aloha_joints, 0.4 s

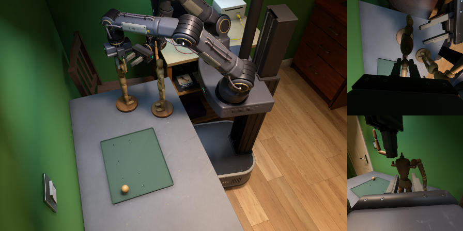R joints -23 53 -34 121 -41 -87 11, 539 -54 243, 74 68 2, 68 -74 4, 34. L joints -20 49 10 56 -26 86 -41, 570 33 302, 0 0 -100, -95 -30 0, 21. Torso joints 583. Base. Camera 482 1011 1088, -10 -63 -77, -99 16 -1
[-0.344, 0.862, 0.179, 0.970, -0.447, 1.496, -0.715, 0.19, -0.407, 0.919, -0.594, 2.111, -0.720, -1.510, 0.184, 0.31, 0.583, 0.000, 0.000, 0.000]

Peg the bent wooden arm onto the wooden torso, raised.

[-0.344, 0.863, 0.179, 0.970, -0.446, 1.497, -0.715, 0.00, -0.441, 0.932, -0.558, 2.086, -0.649, -1.454, 0.181, 0.31, 0.583, 0.000, 0.000, 0.000]
